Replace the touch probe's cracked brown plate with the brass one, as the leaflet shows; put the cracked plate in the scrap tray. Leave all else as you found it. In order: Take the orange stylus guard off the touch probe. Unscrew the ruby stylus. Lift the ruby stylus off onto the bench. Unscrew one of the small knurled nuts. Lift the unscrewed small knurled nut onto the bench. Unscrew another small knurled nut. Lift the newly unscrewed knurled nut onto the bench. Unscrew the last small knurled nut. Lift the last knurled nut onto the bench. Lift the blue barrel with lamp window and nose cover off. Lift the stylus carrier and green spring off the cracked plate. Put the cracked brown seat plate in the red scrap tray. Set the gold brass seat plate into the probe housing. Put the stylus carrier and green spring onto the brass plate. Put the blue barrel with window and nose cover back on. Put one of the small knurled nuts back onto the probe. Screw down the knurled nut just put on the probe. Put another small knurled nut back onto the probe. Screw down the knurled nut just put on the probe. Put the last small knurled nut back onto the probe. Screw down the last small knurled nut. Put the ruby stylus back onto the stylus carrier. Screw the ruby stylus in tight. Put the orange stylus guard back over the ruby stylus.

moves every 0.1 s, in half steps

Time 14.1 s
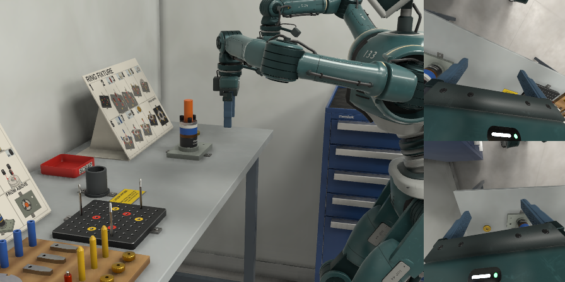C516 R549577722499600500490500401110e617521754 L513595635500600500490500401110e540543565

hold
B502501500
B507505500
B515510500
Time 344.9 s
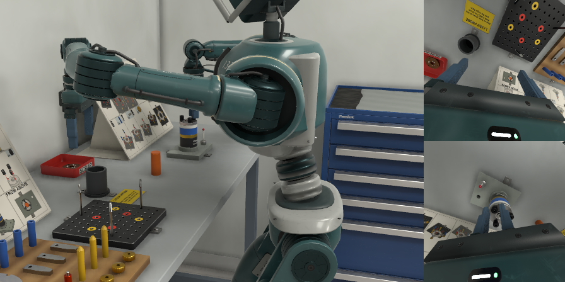C516 R487609704499600500536500407022e561555711 L421595586500600500490500400110e448543516

hold
R500500500500494500500
R500500500500466500500
R500500500500434500500
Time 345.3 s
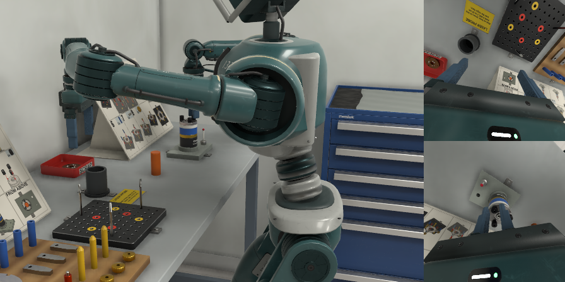C516 R487609704499600500550500414022e561555711 L421595586500600500490500400110e448543516

R500500500499416499500
R500500500499412499500e499506501
R500500500500414500500
R500500500500420500500
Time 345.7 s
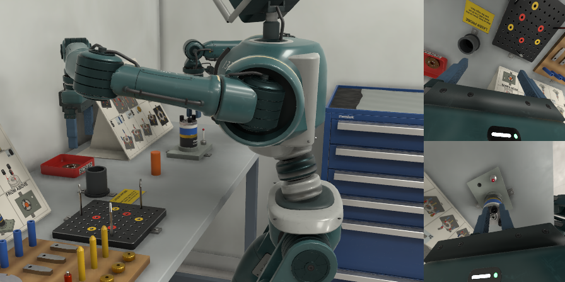C516 R487609704499600499592501460022e561555711 L421595586500600500490500400110e448543516

R500500500500450500500
R500500500500482500500
hold
hold
R500500500500500500478
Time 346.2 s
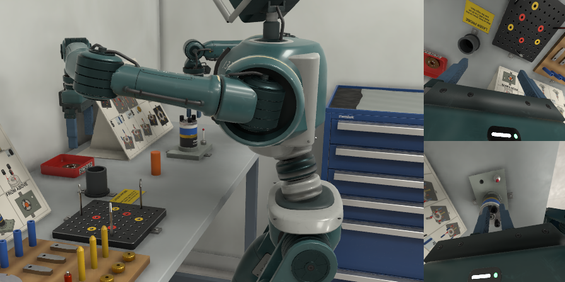C516 R487609704499600499597501474022e561555711 L421595586500600500490500400110e448543516

hold
hold
hold
R500500500500508500500
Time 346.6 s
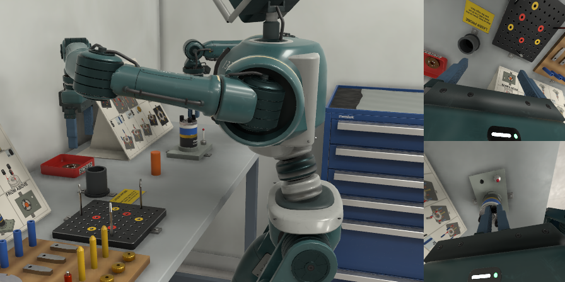C516 R486609704499600499597501474013e561555711 L421595586500600500490500400110e448543516

R500500500500546500500
R500500500500588500500
R500500500500610500500e500502500
R500500500500606500500
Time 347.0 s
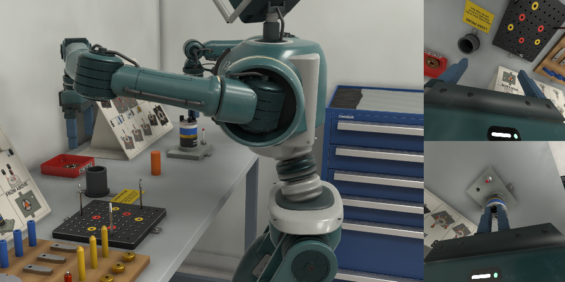C516 R486609703499600499564500423013e561555711 L421596586500600500490500400110e448543516

R501500501500570500500
hold
hold
hold
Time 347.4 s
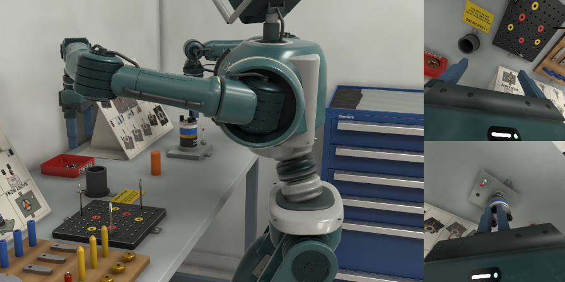C516 R487609704499600499547500412013e561555711 L421595586500600500490500400110e448543516

R500500500500514500500
R500500500500526500500
R500500500500520500500
hold
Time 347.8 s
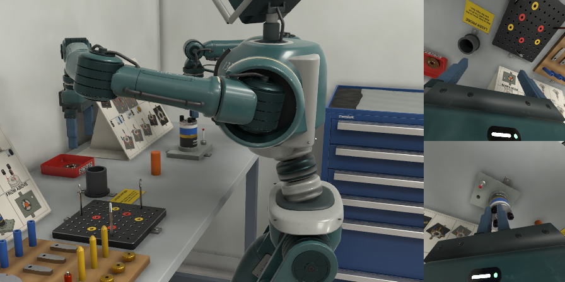C516 R487609704499600499536499407012e561554711 L421595586500600500490500400110e448543516

hold
R500500500500500500510
hold
hold
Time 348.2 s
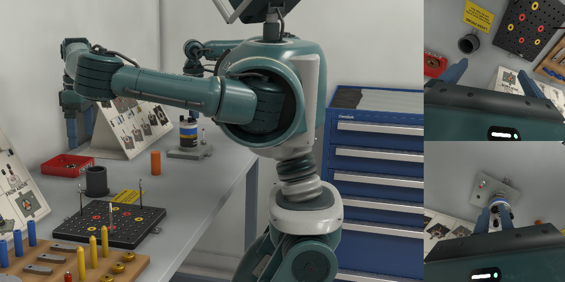C516 R487609704499600499536500407022e561554711 L421595586500600500490500400110e448543516

hold
R500496500
R500484500
R500470500500494500500
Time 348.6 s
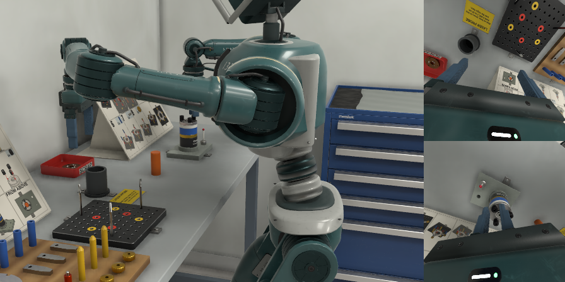C516 R487607704499600499536500407022e561554711 L421595586500600500490500400110e448543516

R501466504500464500500
R507470510501430499500e506508500
R514482517501410499500e513506496
R517492523500400500506e517506494
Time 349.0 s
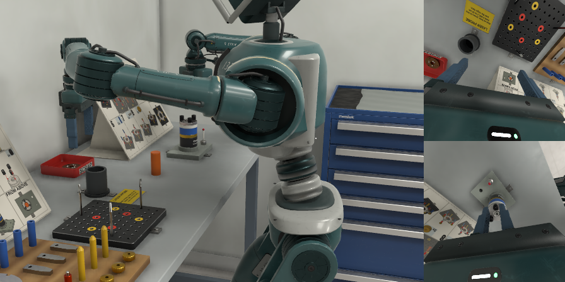C516 R489602706499600500578501437022e563555711 L421595586500600500490500400110e448543516

R518502524499396499500
R518506524499398499500
R518512524500396500500
R517516523500396500500e520500492
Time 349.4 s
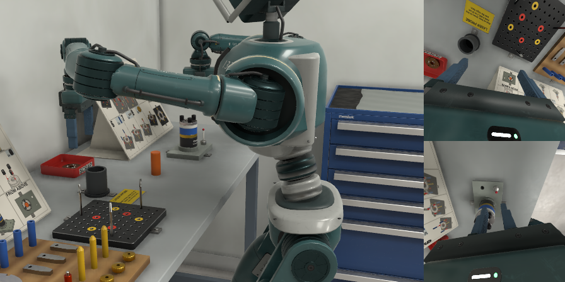C516 R492603711499600499600501507028e567555709 L421595586500600500490500400110e448543516

R514522517500396500500e511504494
R510526513500396500500e507504496
R506526509500396500500e506502497
R504530504500396500500e506498497
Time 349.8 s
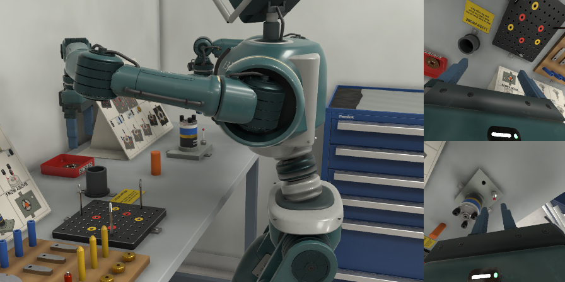C516 R494609714499600499567501574028e569556708 L421595586500600500490500400110e448543516

R501532501500396500500e500502500
R500532500500396500500
R499530499500396500500
R500532500500402500500
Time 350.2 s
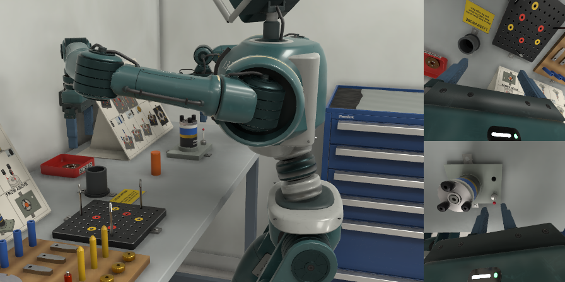C516 R494615714499600500498500600028e569555708 L421595586500600500490500400110e448543516

R500536500500424500500e496500501
R500542500500448500500e494506503
R500544500500474500500
R500542500500492500500
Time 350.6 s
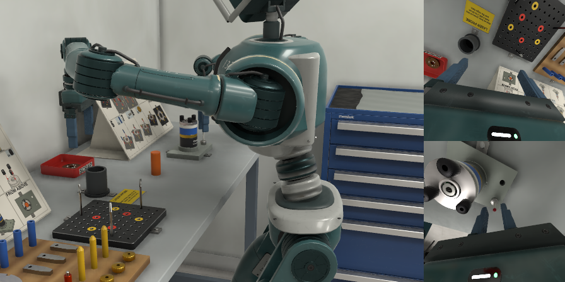C516 R494624714499600500466500594028e568555708 L421595586500600500490500400110e448543516

R501526499
hold
R500500500
R500500500
R500504500
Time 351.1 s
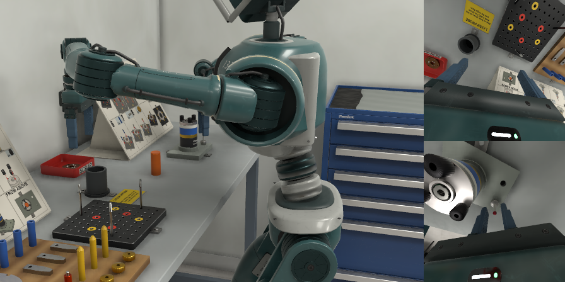C516 R494627714499600500467500594028e567555709 L421595586500600500490500400110e448543516

R499516501
R499528501
R497530500
R500526500
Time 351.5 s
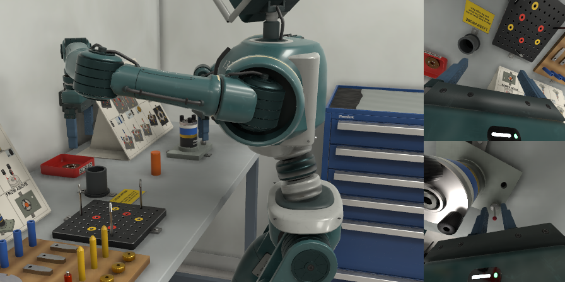C516 R494631714499600500467500594028e566555709 L421595586500600500490500400110e448543516

R500514500
hold
hold
R500500500500500500472
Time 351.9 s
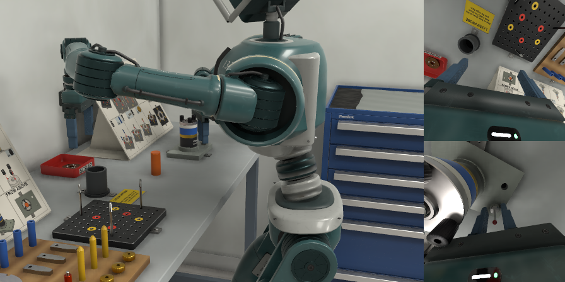C516 R494633714499600500467500594028e565555710 L421595586500600500490500400110e448543516

hold
hold
hold
hold
hold
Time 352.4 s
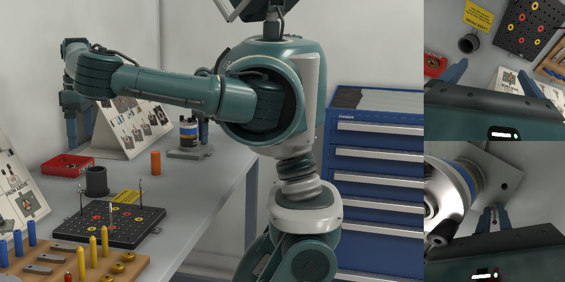C516 R494633714499600500467500594018e565555710 L421595586500600500490500400110e448543516

R500482500
R500462500500496500500
R500446500500476500500
R500438500500452500500e511506494
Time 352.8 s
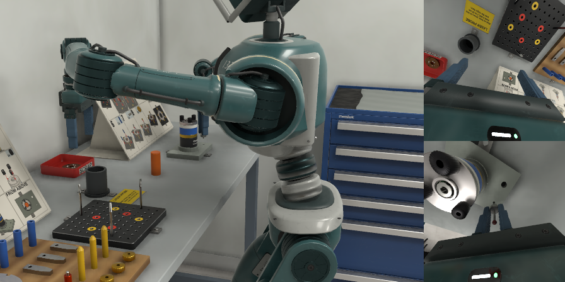C516 R494625714499600500456500590018e567554709 L421595586500600500490500400110e448543516

R500430500499426499500e511506494
R500428500499408499500e506506497
R499428496499400499500e501502499
R490430490500398500500e494500503
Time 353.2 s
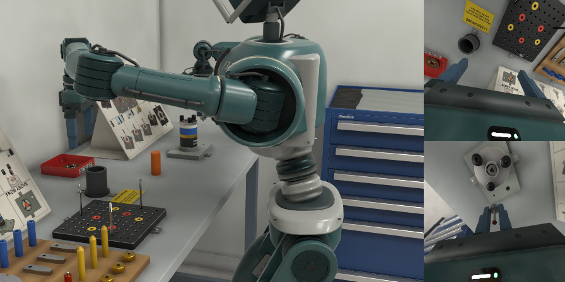C516 R494609713499600500410499543018e569556708 L421595586500600500490500400110e448543516

R480438477500396500500e476504510
R471446464499396499500e465508515
R462458456499398499500
R459470453501398499500
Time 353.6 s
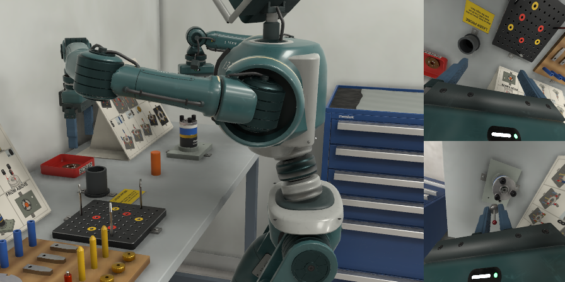C516 R487599706499600499405499469018e562557711 L421595586500600500490500400110e448543516

R465494456501396499500
R472516466500404500500
R485534481497438500500
R494538494500476500500
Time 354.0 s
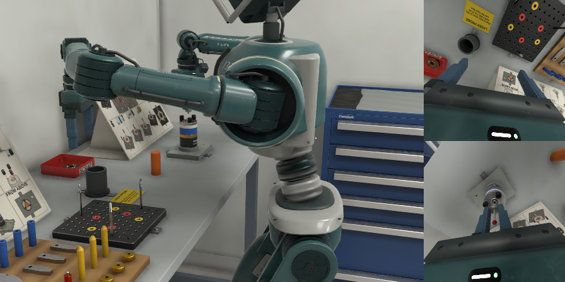C516 R482602700499600499436499423018e556556713 L421595586500600500490500400110e448543516

R499526499500496500500
hold
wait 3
R501502499
R501504499
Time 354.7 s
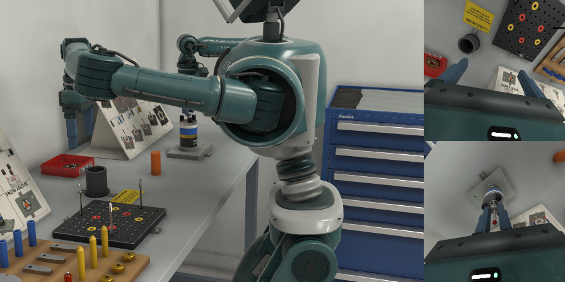C516 R482605699499600500436499423018e556556713 L421595586500600500490500400110e448543516

R500508500
R500512500
R500512500
hold
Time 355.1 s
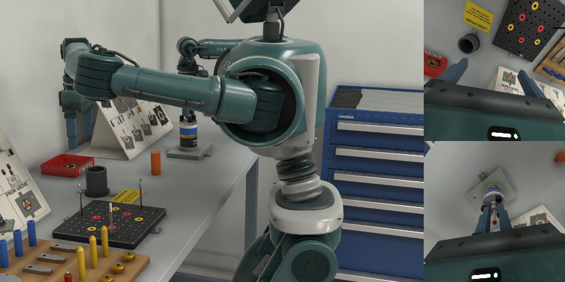C516 R482607699499600500436499423018e556556713 L421595586500600500490500400110e448543516

hold
R500502500500542500500
R500502500500586500500e499504501
R500502500500604500500
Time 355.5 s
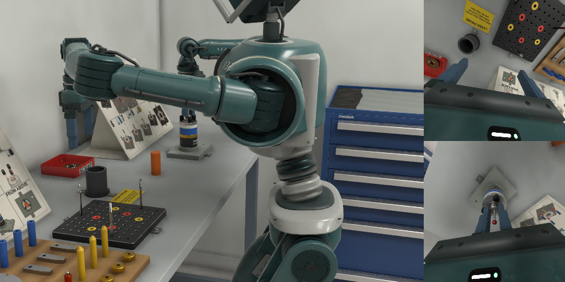C516 R482607699499600500416499445018e556556713 L421595586500600500490500400110e448543516

R501502501500606500500
R501502501500606500500
R501502501500606500500e501504501
R501502501500606500500
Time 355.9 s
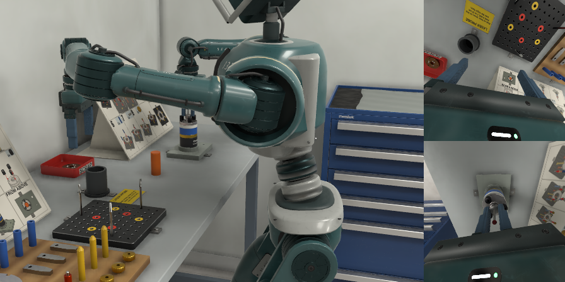C516 R482607699499600499402499519018e556556713 L421595586500600500490500400110e448543516

R500502500500604500500
R501502499500606500500
R501502499500606500500
R503502500500606500500
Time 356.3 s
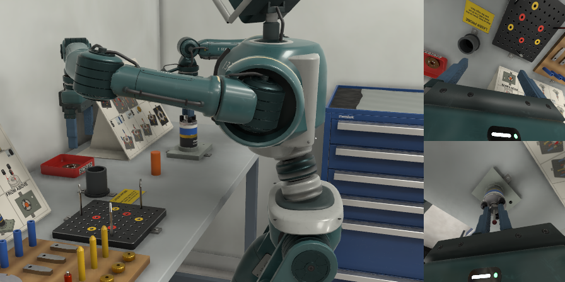C516 R482607699498600500443499582018e556556713 L421595586500600500490500400110e448543516

R503502500500606500500e499504501
R501502499500606500500
R500502500500604500500
R500502500500606500500
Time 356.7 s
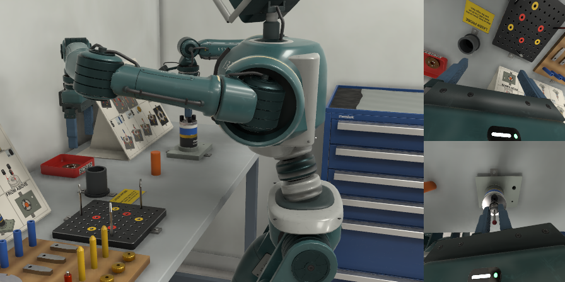C516 R482607699499600500517500599018e556556713 L421595586500600500490500400110e448543516

R500502500500606500500
R500502500500606500500e499504501
R500502500500606500500
R500502500500606500500
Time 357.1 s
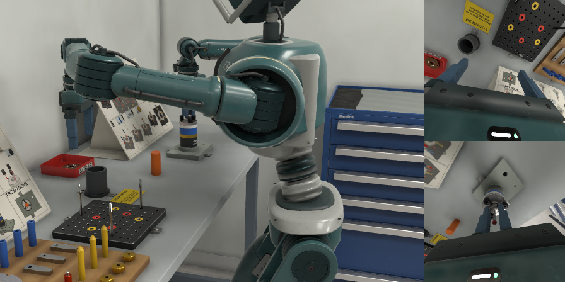C516 R482607699499600500581501558018e556556713 L421595586500600500490500400110e448543516

R500502500500604500500
R500502500499606501500
R500502500499606501500e499506501
R500502500500606500500
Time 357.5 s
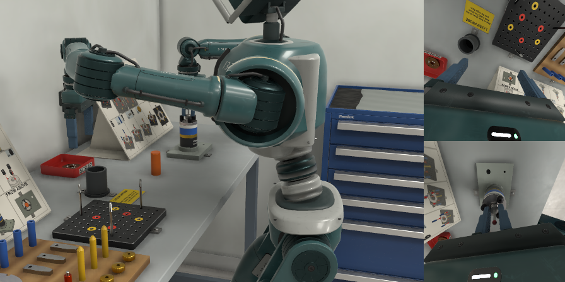C516 R482607699499600500599501485018e556556713 L421595586500600500490500400110e448543516

R500502500500606500500
R500502500500606500500
R500502500500598500510
R500502500500562500500
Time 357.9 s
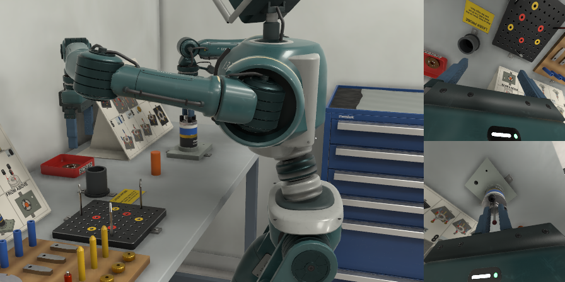C516 R482607699499600500562501421019e556556713 L421595586500600500490500400110e448543516

R500502500500524500500
hold
R499500499500492500500
R500500500500456500500
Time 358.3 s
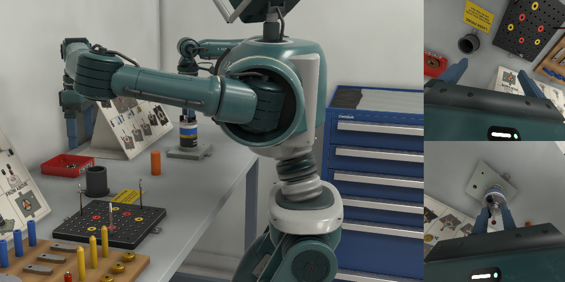C516 R482607699499600500555500416028e556555713 L421595586500600500490500400110e448543516

R500500500500418500500
R500500500499398499500e499504501
R500500500499396499500
R499500501500396500500
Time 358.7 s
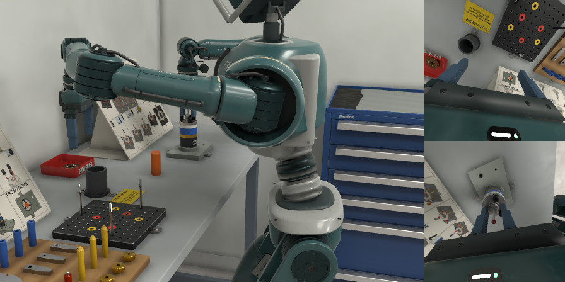C516 R482607699499600499595500468028e556556713 L421595586500600500490500400110e448543516

R500500500500394500500
R500500500500394500500
R500500500500396500500e501506501
R500500500500396500500
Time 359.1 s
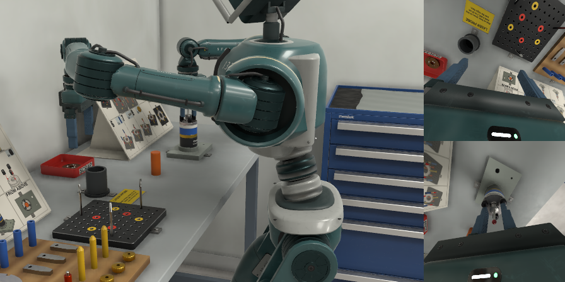C516 R482607700499600499590501543028e556556713 L421595586500600500490500400110e448543516

R500500500500396500500
R500500500501394499500
R500500500500394500500
R500500500500396500500
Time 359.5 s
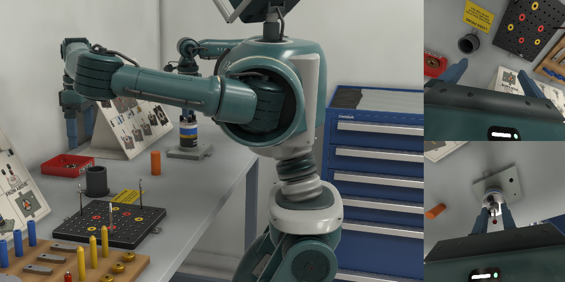C516 R482607699499600500535501594028e556556713 L421595586500600500490500400110e448543516

R501500501500396500500e500504500
R500500500500396500500
R500500500499396499500
R500500500500394497500
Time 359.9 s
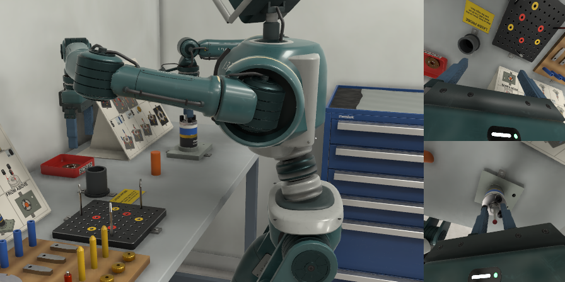C516 R482607699499600499461500592028e556556713 L421595586500600500490500400110e448543516

R500500500500394500500e499504501
R500500500500394500500
R500500500500396500500
R500500500500396500500
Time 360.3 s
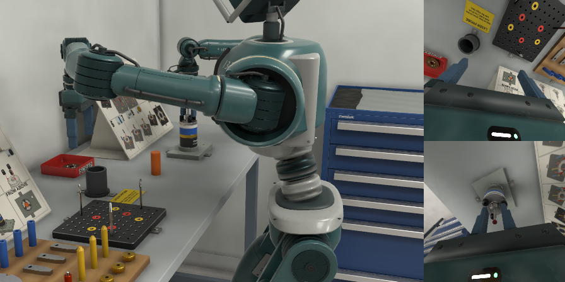C516 R482607700499600500408499539028e556556713 L421595586500600500490500400110e448543516

R500500500500396500500
R500500500501394499500e499504501
R500500500500394497500
R500500500499396499500
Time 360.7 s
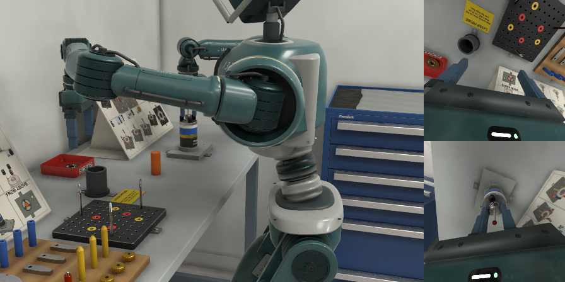C516 R482607699499600500407499464028e556556713 L421595586500600500490500400110e448543516

R500500500499402499500
R500500500500438500500
R500500500500476500500
hold
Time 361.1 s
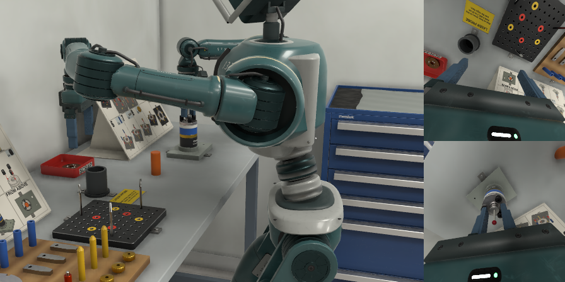C516 R482607699499600499434499425028e556556713 L421595586500600500490500400110e448543516

hold
R500500500500502500472
hold
hold
